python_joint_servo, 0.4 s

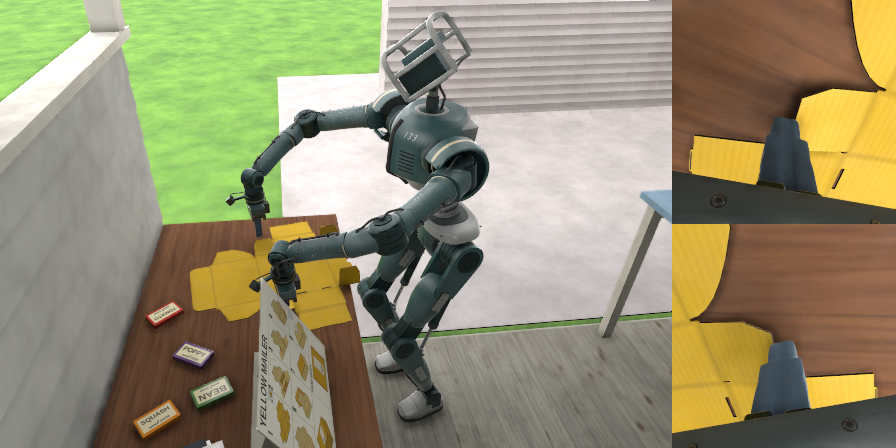R joints 79 30 -103 66 95 -65 34, 560 -191 819, 0 12 -99, 1 -99 -12, 0. L joints 80 32 -105 66 96 -66 33, 555 211 818, -1 -10 -100, 1 -100 10, 0. Torso joints 411. Base. Camera 741 1298 1839, -25 -79 -56, -95 30 0
right.servo_j([1.386, 0.526, -1.799, 1.144, 1.661, -1.139, 0.590])
right.gripper.move(0.000)
left.servo_j([1.403, 0.557, -1.832, 1.155, 1.675, -1.150, 0.583])
left.gripper.move(0.000)
torso.move(0.411)
base.move(0.000, 0.000, 0.000)

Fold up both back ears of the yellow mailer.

right.servo_j([1.306, 0.535, -1.736, 1.083, 1.726, -1.077, 0.478])
left.servo_j([1.317, 0.571, -1.765, 1.095, 1.750, -1.088, 0.464])
